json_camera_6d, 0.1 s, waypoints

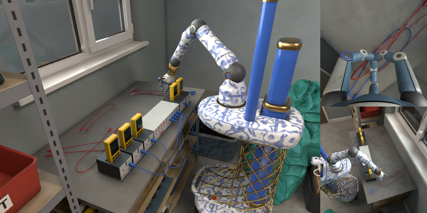R 33 -117 1691, -29 78 56, -10 -61 79, 0, tips 0 -5 133, 4 4 133, -8 5 132. Base. Camera 1501, -4 -88 -47
{"arm": {"position": [0.033, -0.117, 1.691], "rotation": [-0.953, -0.171, -0.249, -0.098, -0.605, 0.790], "gripper": 0.000, "thumb": [0.000, -0.005, 0.133], "index": [0.004, 0.004, 0.133], "middle": [-0.008, 0.005, 0.132]}, "base": [0.000, 0.000, 0.000]}

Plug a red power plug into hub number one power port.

{"arm": {"position": [0.023, -0.166, 1.654], "rotation": [-0.956, -0.166, -0.240, -0.096, -0.598, 0.796], "gripper": 0.000, "thumb": [0.000, 0.004, 0.125], "index": [-0.008, -0.005, 0.122], "middle": [0.004, -0.002, 0.123]}, "base": [0.001, -0.001, 0.000]}
